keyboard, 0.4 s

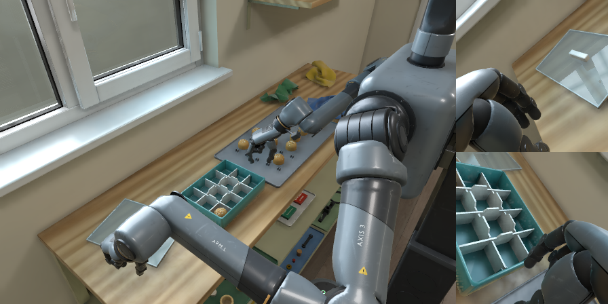R 105 705 925, -2 100 0, -99 -2 11, 27, tips 17 17 124, 26 76 125, 6 44 75, -13 40 66. L -222 633 446, 0 100 0, 77 0 -64, 29, tips 17 -24 123, 26 -70 125, 6 -70 124, -13 -40 67. Base. Camera 801, -1 59 81, 100 1 0

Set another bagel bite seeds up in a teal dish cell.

R> d53 f1 w73 e2 l1 x1
